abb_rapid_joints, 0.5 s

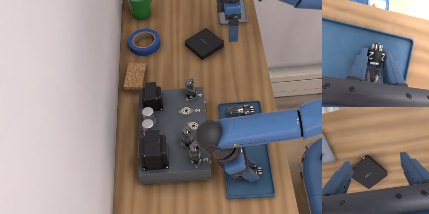R joints 10 15 99 0 -114 -10, 508 -289 117, 0 0 -100, 0 100 0, 94. L joints -2 32 50 2 -111 4, 506 195 24, -48 -2 -87, -3 100 0, 31. Torso joints 723. Camera 635 886 1217, 8 -62 -78, -99 2 -11
T_ROB_R: MoveAbsJ [9.8,14.8,99.1,0.0,-113.9,-9.8], vmax, fine, tool0;
T_ROB_R: g_MoveTo 94.0;
T_ROB_L: MoveAbsJ [-1.7,32.1,50.2,2.1,-111.2,3.9], vmax, fine, tool0;
T_ROB_L: g_MoveTo 31.2;
Set_torso [723.1];

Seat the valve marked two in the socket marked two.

T_ROB_R: MoveAbsJ [9.8,14.7,99.3,0.0,-114.0,-9.8], vmax, fine, tool0;
T_ROB_L: MoveAbsJ [-1.9,28.2,59.6,1.8,-112.8,4.2], vmax, fine, tool0;
T_ROB_L: g_MoveTo 20.6;
